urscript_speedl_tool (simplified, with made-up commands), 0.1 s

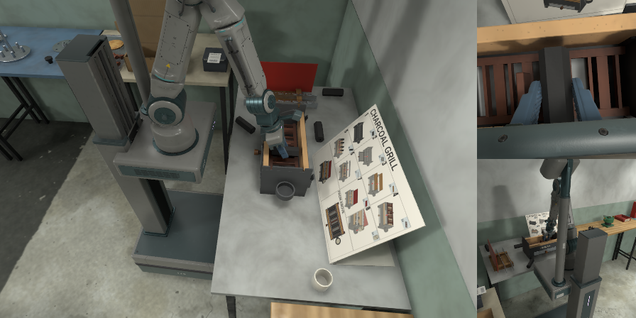R 155 739 649, 42 91 -3, -8 0 -100, 35. Base. Camera 857, 0 77 64, 100 0 0

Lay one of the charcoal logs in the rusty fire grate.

speedl(in_tool([-0.031, 0.001, 0.071, 0.00, 0.00, 0.00]), a=5)
rq_move(186)
set_base([0.000, 0.000, 0.00])
